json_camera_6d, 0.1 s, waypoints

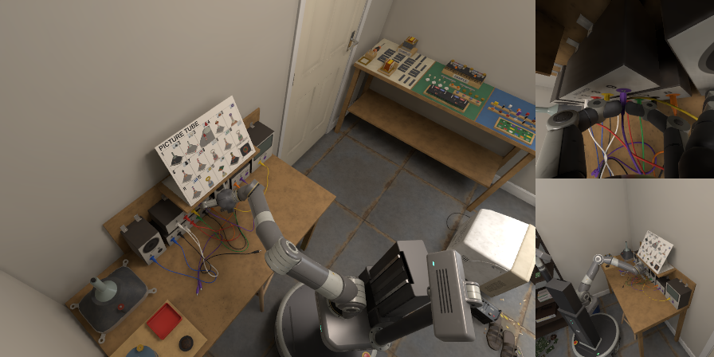R -306 137 1522, -88 30 38, 40 2 92, 4, tips 0 -17 158, 30 126 156, 0 10 161, -30 126 155. Camera 1460, 7 -59 -81
{"arm": {"position": [-0.306, 0.137, 1.522], "rotation": [-0.265, -0.955, 0.133, 0.403, 0.016, 0.915], "gripper": 0.004, "thumb": [0.000, -0.017, 0.158], "index": [0.030, 0.126, 0.156], "middle": [0.000, 0.010, 0.161], "ring": [-0.030, 0.126, 0.155]}}

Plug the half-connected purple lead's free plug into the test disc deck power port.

{"arm": {"position": [-0.309, 0.135, 1.523], "rotation": [-0.262, -0.956, 0.135, 0.406, 0.018, 0.914], "gripper": 0.001, "thumb": [0.000, 0.006, 0.143], "index": [0.030, 0.126, 0.156], "middle": [0.000, -0.024, 0.132], "ring": [-0.030, 0.126, 0.155]}}
